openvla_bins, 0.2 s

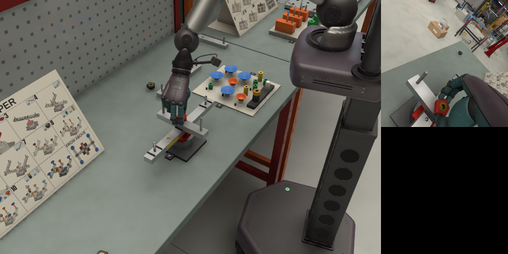R -30 -31 1240, 1 75 66, -30 63 -72, 26, tips 14 24 124, 25 65 125, 6 65 124, -10 41 57, -21 41 52. Base. Camera 909, 0 -76 -65

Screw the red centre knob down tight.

128 128 129 129 196 184 29 128 128 128 128 128 128 128 128 128 127 129 127 128 129 127 128 128 128
